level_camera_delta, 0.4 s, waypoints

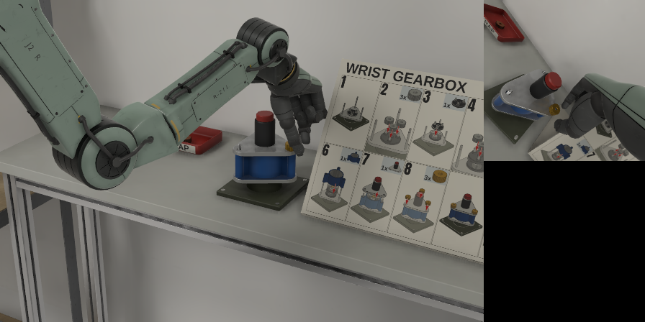R 112 588 1407, 25 97 -5, 33 -4 94, 16, tips 20 31 149, 21 80 150, 8 53 90, -13 48 80. Camera 708, 0 41 91, 100 0 0

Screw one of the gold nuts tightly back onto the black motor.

R495500518500500500499t500500500i500500500m500500500r500500500
